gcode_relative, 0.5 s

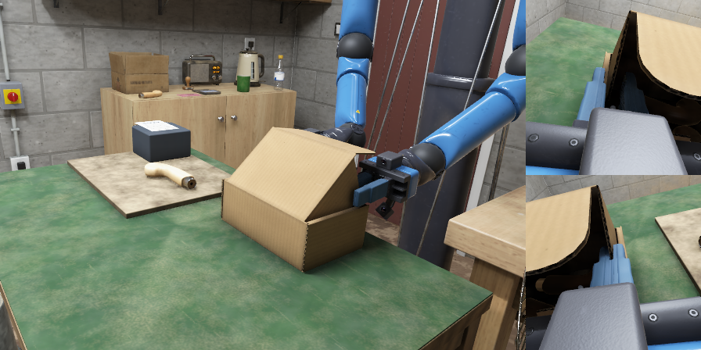R 513 -31 925, 100 -2 -9, -2 -100 -2, 2. L 514 170 926, 100 2 -9, 2 -100 3, 20. Base. Camera 1055 574 1179, -61 -72 -33, -77 63 6

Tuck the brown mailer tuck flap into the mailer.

T1 G91 G1 X0.0 Y0.0 Z0.0 A0.0 B0.0 C0.0 S0.0
T2 G91 G1 X-54.3 Y-6.0 Z8.8 A0.6 B-0.4 C0.0 S20.2
